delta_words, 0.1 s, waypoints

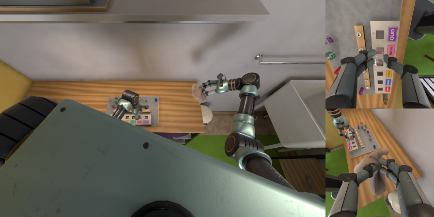R 245 575 411, -73 62 29, 37 0 93, 0, tips 0 -12 144, 12 6 146, -12 6 147. L -171 763 318, 1 100 -1, -6 0 -100, 14, tips 0 15 145, 12 -16 146, -12 -18 146. Base. Head 22 64. Camera 865, 0 90 43, 100 0 0

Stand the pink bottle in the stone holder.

R down 1 tipaway 0 open 1t500528483i500477487m500476485 L left 3 down 21 near 1 tipaway 0 close 14t500480491i500514494m500517493 B500500500 E500500
